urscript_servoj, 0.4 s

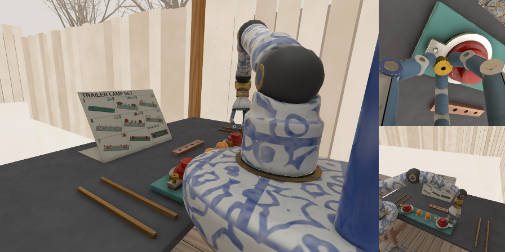R joints 58 61 -12 57 8 75 -158, 302 -505 90, -13 18 -98, 1 98 18, 19, tips 0 -17 146, 16 9 146, -16 9 146. Torso joints 585. Base. Camera 0 419 319, 53 -82 -23, -83 -55 3
servoj([1.0153, 1.0717, -0.2016, 1.0008, 0.1447, 1.3034, -2.7563])
rq_move(220)
set_thumb([0.000, -0.017, 0.146])
set_index([0.016, 0.009, 0.146])
set_middle([-0.016, 0.009, 0.146])
set_torso([0.585])
set_base([0.000, 0.000, 0.0000])

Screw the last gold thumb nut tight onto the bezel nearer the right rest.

servoj([1.0131, 1.0805, -0.1997, 1.0143, 0.1448, 1.2738, -2.7524])
rq_move(248)
set_thumb([0.000, -0.010, 0.143])
set_index([0.007, 0.004, 0.141])
set_middle([-0.006, 0.003, 0.141])
set_base([0.000, 0.000, -0.0001])
